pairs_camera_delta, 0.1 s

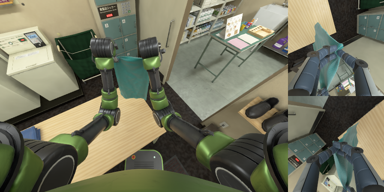R 29 -239 654, -1 13 99, -14 98 -13, 0, tips 0 -4 144, 12 1 145, -12 9 146. L -179 -239 650, 0 12 99, -14 -98 12, 0, tips 0 11 146, 12 -5 146, -12 -5 146. Base. Head 0 57. Camera 1781, 1 -53 -85

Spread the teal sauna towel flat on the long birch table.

R: position x=+0 y=-1 z=+0 thumb thumb_x=+0 thumb_y=+19 thumb_z=-12 index index_x=+0 index_y=-12 index_z=-7 middle middle_x=+0 middle_y=-16 middle_z=-7 | L: position x=+0 y=-1 z=-1 rotation rx=+0.1 ry=+0.0 rz=+0.0 thumb thumb_x=+0 thumb_y=-25 thumb_z=-13 index index_x=+0 index_y=+17 index_z=-8 middle middle_x=+0 middle_y=+17 middle_z=-8 | base forward=+0 left=+0 turn_left=+0.1
